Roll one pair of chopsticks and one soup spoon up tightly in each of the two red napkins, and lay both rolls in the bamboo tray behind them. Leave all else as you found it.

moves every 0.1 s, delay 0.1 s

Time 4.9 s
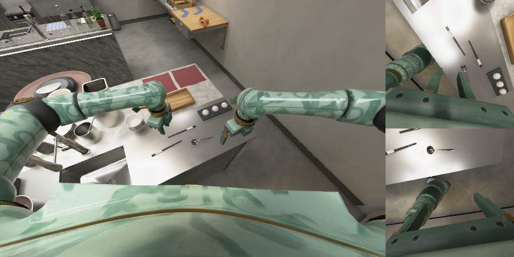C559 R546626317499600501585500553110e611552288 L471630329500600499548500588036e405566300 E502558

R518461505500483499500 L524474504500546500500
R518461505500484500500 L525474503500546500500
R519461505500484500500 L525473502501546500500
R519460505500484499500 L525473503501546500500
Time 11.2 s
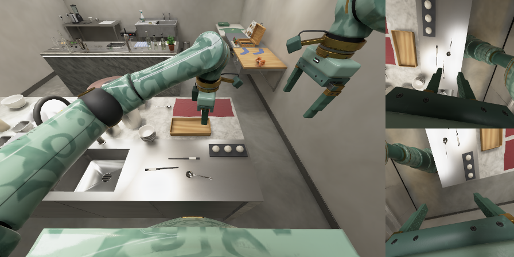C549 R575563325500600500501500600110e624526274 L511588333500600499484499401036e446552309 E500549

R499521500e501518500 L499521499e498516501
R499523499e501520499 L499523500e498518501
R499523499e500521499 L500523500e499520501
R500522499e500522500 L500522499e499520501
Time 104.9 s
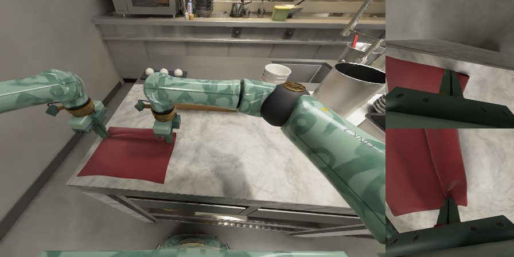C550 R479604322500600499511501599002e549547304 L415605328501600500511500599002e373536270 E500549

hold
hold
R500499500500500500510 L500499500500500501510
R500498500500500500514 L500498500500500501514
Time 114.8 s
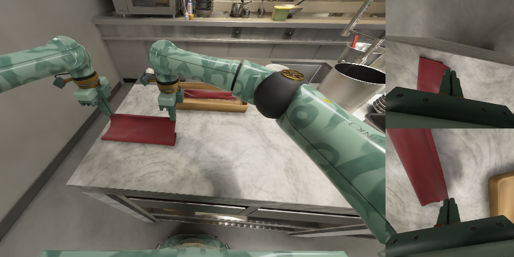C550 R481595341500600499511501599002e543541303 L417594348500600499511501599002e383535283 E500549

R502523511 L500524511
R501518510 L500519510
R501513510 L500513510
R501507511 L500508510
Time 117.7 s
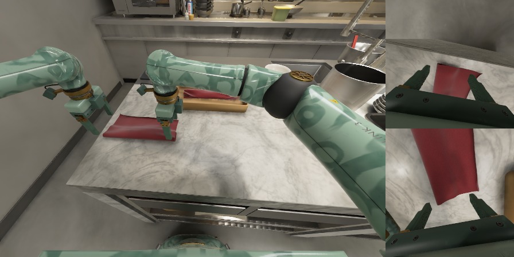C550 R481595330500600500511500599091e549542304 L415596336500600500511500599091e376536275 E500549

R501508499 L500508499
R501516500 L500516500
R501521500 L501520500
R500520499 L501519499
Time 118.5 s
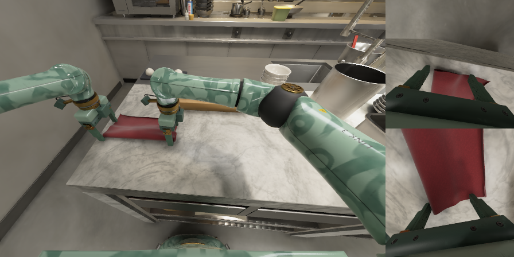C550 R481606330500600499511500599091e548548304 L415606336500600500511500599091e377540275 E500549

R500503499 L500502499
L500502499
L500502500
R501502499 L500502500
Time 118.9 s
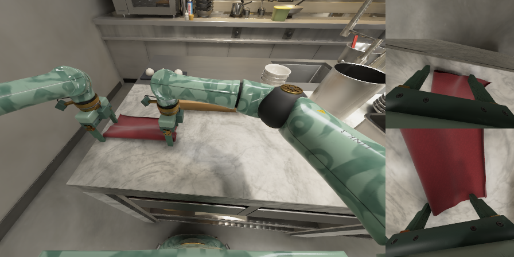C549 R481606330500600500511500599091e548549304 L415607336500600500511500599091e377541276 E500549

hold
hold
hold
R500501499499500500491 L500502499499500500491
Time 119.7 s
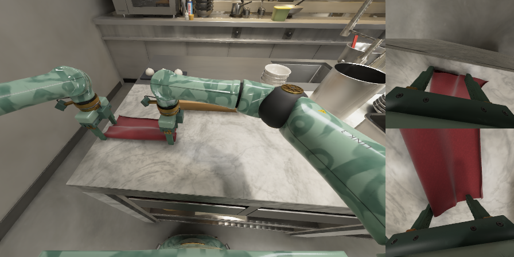C549 R481606330500600501511499599066e549549304 L415606336500600500511499599066e376541275 E500549

R500501498499500500494 L500502498499500500493
L499502498
R500501498499500500493 L499502497499500500494
R500501498
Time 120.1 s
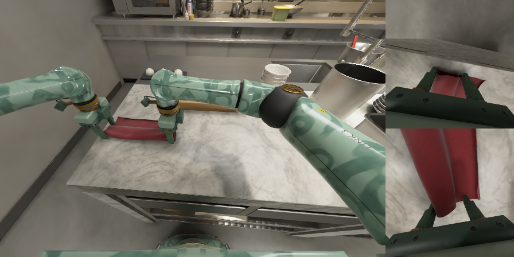C549 R481606329500600500511500599053e549548304 L415606336500600501511499599054e376541275 E500549

R500501498499500500494 L500502497499500500493
R500501498
R500501498500500500493 L500502498499500501494
R500501498 L500502498
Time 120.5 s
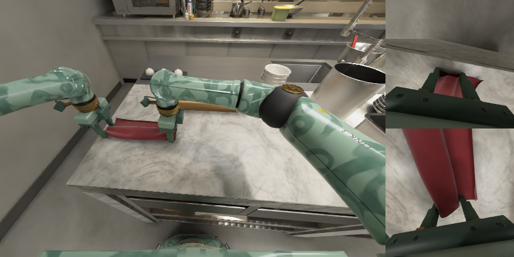C549 R481606329500600500511500599041e549548304 L415606335500600501511499599042e376541274 E500549

R501501498499500500494 L500502497499500500494
R501501498
R500501498499500500495 L500502497499500500494
R500501498
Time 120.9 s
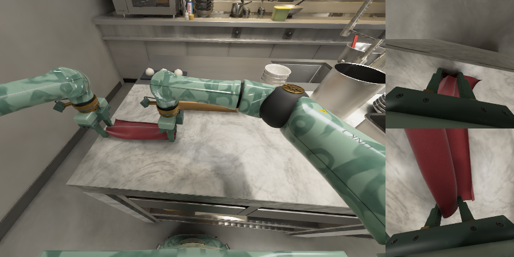C549 R481606328500600500511500599030e549548304 L415606334500600500511500599030e376541274 E500549

R500501498500500500494 L500502498499500500494
R500501498 L499502498
R500501498500500499494 L499502497499499500494
hold
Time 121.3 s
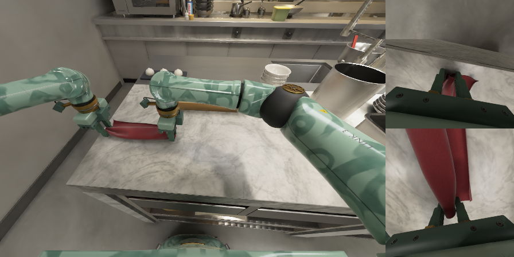C549 R480606327500600500511500599019e549548304 L415606334500600500511500599019e375541274 E500549

R500501498499500500494 L500502497500500500494
hold
R501501498500500500496 L500502498499500500495
R501501498 L499502498
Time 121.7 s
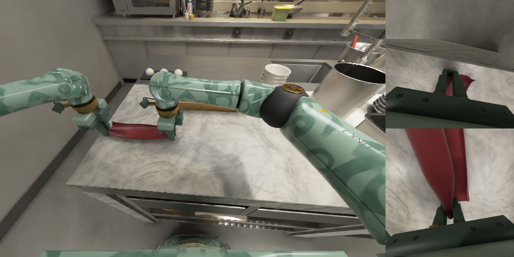C549 R480606327500600500511500599009e549548304 L415606333500600501511499599008e375541273 E500549

R500501498500500500497 L499502497499500500497
R500501498
L500502498
R501500499 L500501498
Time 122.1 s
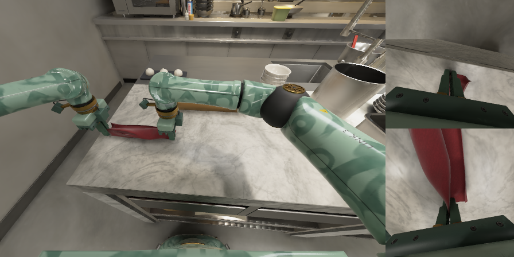C549 R480606326500600500511500599004e550548304 L415606333500600500511500599005e375541273 E500549

R501499499 L500500498
L500500499500500501508
hold
hold
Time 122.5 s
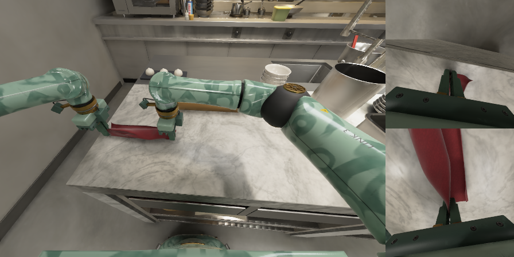C549 R480606326500600500511500599004e550548304 L415606332500600500511500599005e375540273 E500549

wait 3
R500495500499500500500 L500495499
R500489500 L500490499
R500484500 L500485500
R500481499 L500482500499500500500
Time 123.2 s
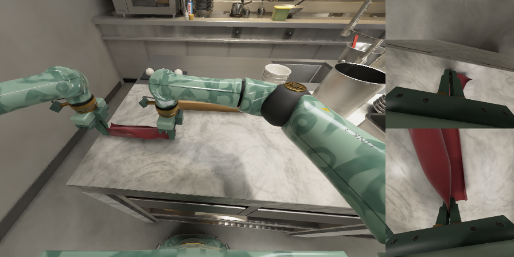C550 R480604326500600499511501599004e550547304 L415604332500600500511500599005e375540273 E500549

R500476499 L500476500
R500471500 L501471500
R500469500 L501468499
R500471499 L500470499
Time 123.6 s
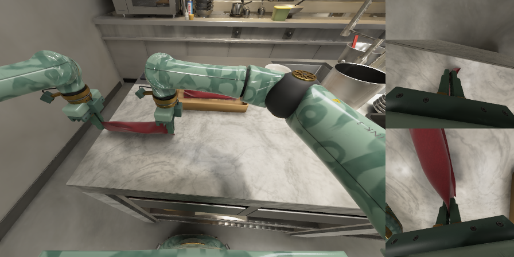C550 R480594326500600499511501599004e550540304 L415595333500600499511501599005e375536273 E500549

R500481499 L500481499
hold
hold
hold
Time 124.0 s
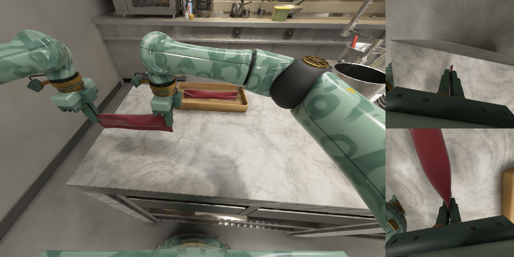C549 R480586326500600499511501599004e549535304 L415587332500600499511501599005e375533273 E500549

hold
hold
hold
hold
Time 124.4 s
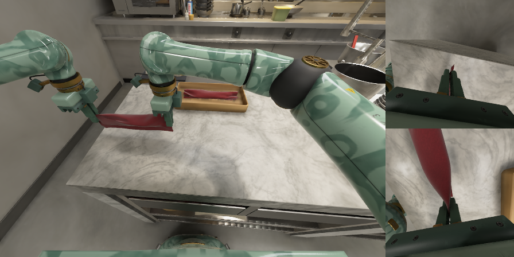C549 R480586326500600499511501599004e549535304 L415587332500600499511501599005e375533273 E500549

hold
hold
hold
hold
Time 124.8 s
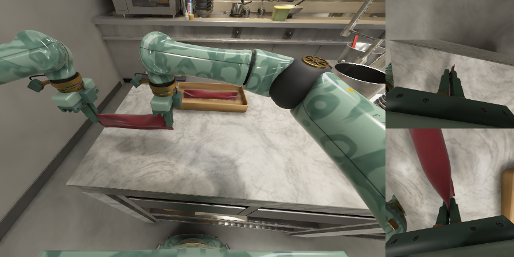C550 R480586326500600499511501599004e549535304 L415587332500600499511501599005e375533272 E500549

L500499500
hold
hold
R522499509501500500500 L522499508502500500500
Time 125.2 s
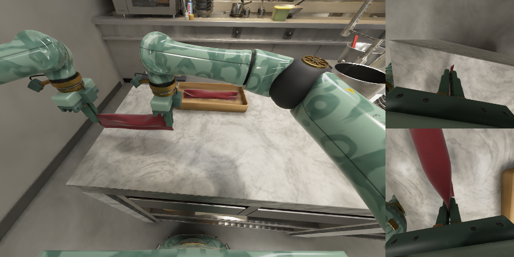C550 R480586326500600499511501599004e549535304 L415587333500600499511501599005e375533272 E500549

R543499517502500500500 L543500517503500500500
R554500522503499500500 L554500522503499500500
R553500522503499500500 L553499522503499500500
R550500520503500499500 L551499520503500499500e534493530
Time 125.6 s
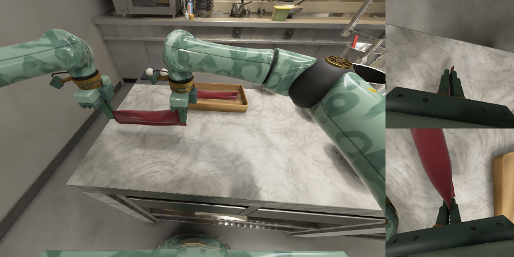C550 R495586332500600502510498599004e562536305 L429587338499600502510499599005e382532282 E500549

R551500520503500499500 L551500520503500499500
R552500521 L552499521504499499500
R552500521502499499500 L553500521504499499500
R552499521503499499500e534509490 L552499521504499499500
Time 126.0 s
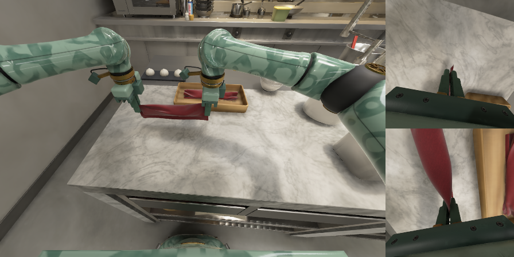C549 R516587341500600506510494599004e579538303 L451588347500600505510495599005e398530294 E500549

R551499521504500499500 L551499521504500499500
R551500521503500500500 L551499521504500500500
R550500521503500500500 L550500521504499500500
R543501522504500499500 L543502522504499499500
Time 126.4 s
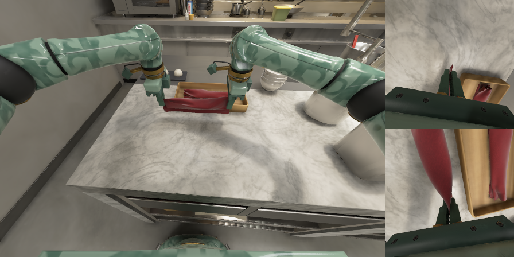C550 R538586350501600510509490599004e593541298 L473587356500600510509490599005e418530303 E500549

R533503524504500499500 L533503524504500499500
R518506526504500499500 L519506527505500499500
R508509527505500499500 L507509528506500499500
R502511524505500499500 L501511526506500500500
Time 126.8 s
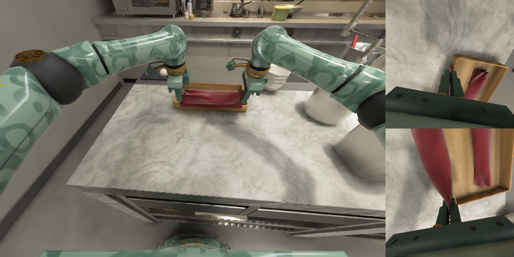C550 R553588361501599514509486599004e596544296 L487589366501599514508486599005e436534306 E500549

R500512520505500499500 L500512522505500500500
R499513515504500500500 L500513516504500500500
R499515510503500500500 L499514511503500500500
R499515507503500500500 L499515509503500500500
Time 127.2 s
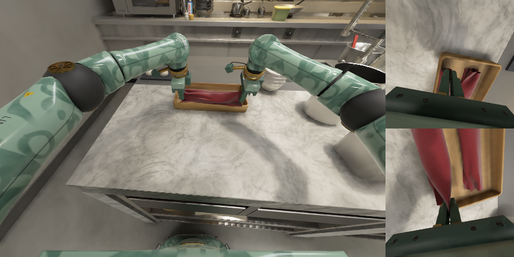C550 R554594370502598520509480598004e591549298 L488595375502598521508479597005e444539306 E500549

R500515507503500499500 L500516507503500500500
R500515507503500499500 L500516507503500500500
R500515506503500500500 L499515506
R500509503 L499508504
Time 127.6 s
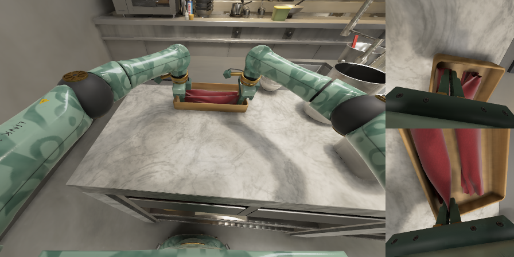C550 R554601373503597524508476597004e590552298 L488602379502597524509476597005e447544306 E500549

L500502501501500500500
hold
hold
hold
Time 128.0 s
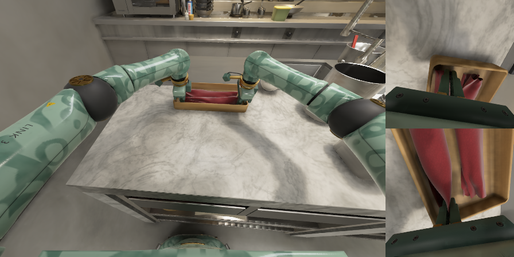C549 R554603374502597525508475596004e590553298 L489604379502597525509475596005e447544306 E500549

hold
R500499501500500500507 L500499501500500500510
R500498503500500500514 L500499502500500500513
R500498503 L500499502
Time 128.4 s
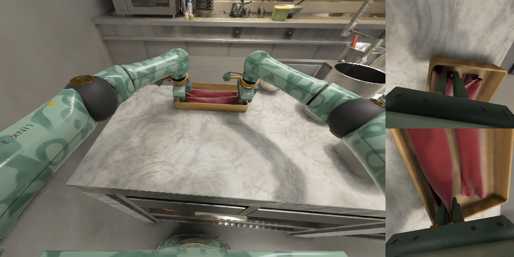C549 R554603374502597525508475596018e590553298 L489603380502597525509475597018e448544306 E500549

R500497502 L500497502
R500490499 L500488499
R499481495 L500478495e489484501
R499477493 L499472492
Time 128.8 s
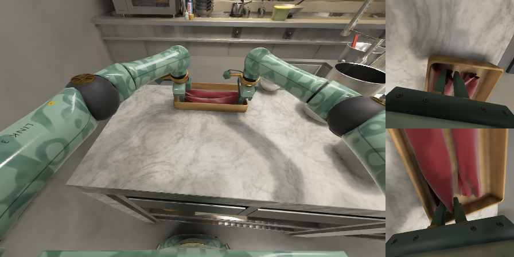C550 R554600375502597525508475596018e589552298 L489600380502597525509475597018e449543305 E500549

R499477492 L496473489
R498479485497500500500 L487478481496500500500
R495481476494500500500 L476482473493500500500
R493483467491500501500 L468484466491499500500
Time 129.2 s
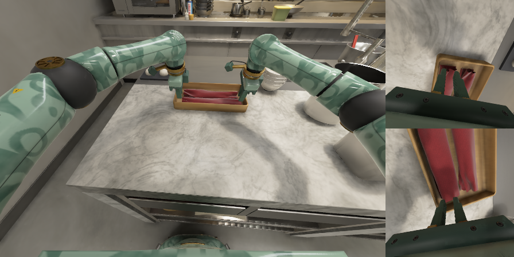C550 R553591370502597523508477597018e592548297 L485590374502598522509478597018e440536306 E500549

R493483461489500501500 L466484462490499500500
R493482458490499501500 L470484458491499501500
R493481459492498500540 L474482457493499501540e461480487
R494480459493498500540 L477481455494498500540
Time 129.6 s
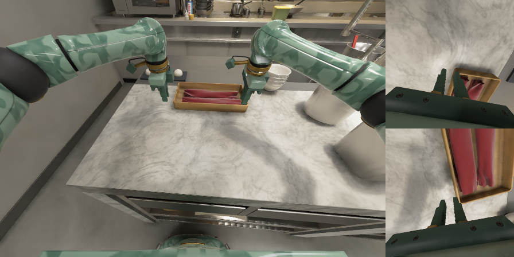C550 R550584354501599511508489599020e597542295 L472584358501599511507489599018e421530303 E500549

R494479459494497500525 L478480454495497500528
R494479460495497501500 L479481453495497500500
R494479460495497501500 L480480454495497500500
R495479460495497500500 L480480454494498501500
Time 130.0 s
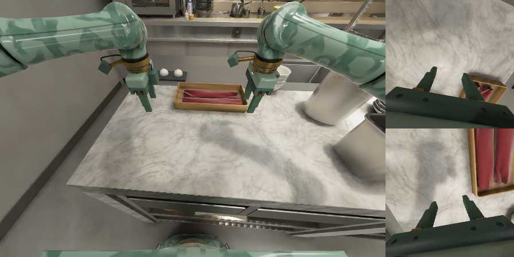C550 R548574335500600503503497600060e605533290 L462575337501600505503495600060e401521294 E500549

R495480462495498500500 L481481456495498501500
R497488476 L488488472
R498495490 L495496489498499500500
R500500499
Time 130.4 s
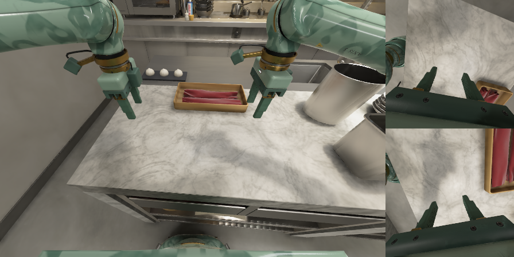C549 R546569325500600500502500600060e607528288 L456569326500600501501499600060e394516288 E500549

hold
L500499499
R499499499500499500500
hold
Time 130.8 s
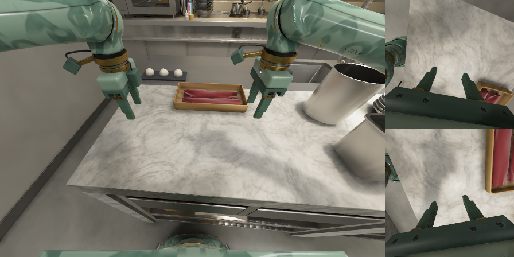C549 R546569325500600499501501600060e607528288 L456569326500600500501500600060e394516288 E500549

R500500500
hold
hold
hold
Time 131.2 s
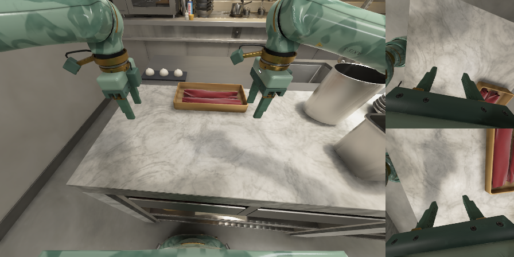C549 R546569325500600499501501600060e607528288 L456569326500600500501500600060e394516288 E500549

hold
hold
hold
hold
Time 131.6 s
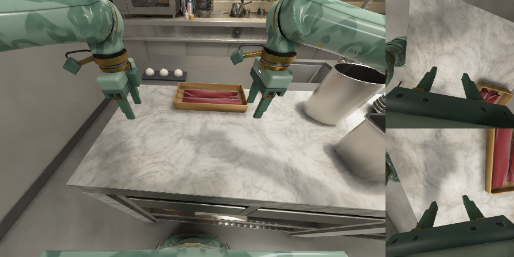C550 R546569325500600499501501600060e607528288 L456569326500600500501500600060e394516288 E500549

hold
hold
hold
hold
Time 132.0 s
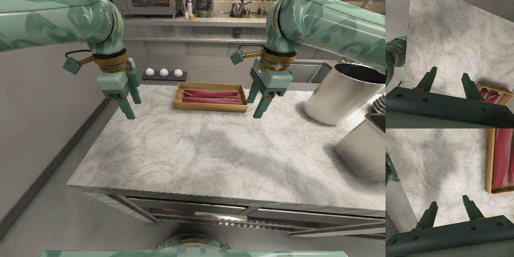C550 R546569325500600499501501600060e607528288 L456569326500600500501500600060e394516288 E500549

done
